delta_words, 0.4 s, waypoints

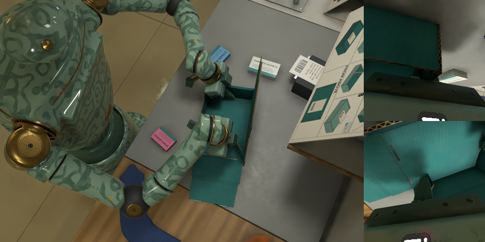R 41 1113 378, 29 95 13, 22 -20 96, 0. L 56 1139 565, 49 87 -10, 22 -1 98, 9. Base. Camera 1161, -9 92 38, 100 10 0

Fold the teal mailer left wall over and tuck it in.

R right 15 away 5 tipaway 0 open 1 L right 1 down 7 away 1 tipright 1 close 9 B500500500
